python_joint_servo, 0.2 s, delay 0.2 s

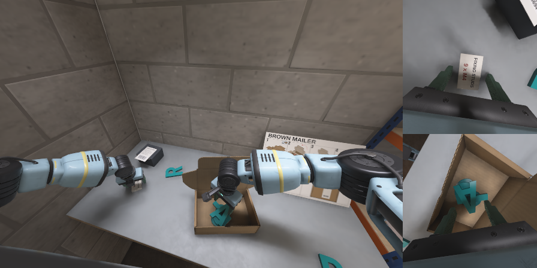R joints 90 19 -108 100 79 -71 -54, 386 -47 100, 2 0 -100, 66 75 1, 64. L joints 84 54 -115 85 66 -49 72, 487 411 22, 24 12 -96, 42 -91 -1, 77. Torso joints 520. Base. Camera 95 10 660, 81 9 -58, 11 -99 0
right.servo_j([1.569, 0.325, -1.890, 1.744, 1.372, -1.241, -0.949])
right.gripper.move(0.064)
left.servo_j([1.473, 0.936, -2.002, 1.486, 1.149, -0.851, 1.249])
left.gripper.move(0.077)
torso.move(0.520)
base.move(0.000, 0.000, 0.000)

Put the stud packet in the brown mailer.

right.servo_j([1.569, 0.325, -1.890, 1.742, 1.373, -1.240, -0.951])
left.servo_j([1.451, 0.919, -1.999, 1.453, 1.149, -0.831, 1.243])
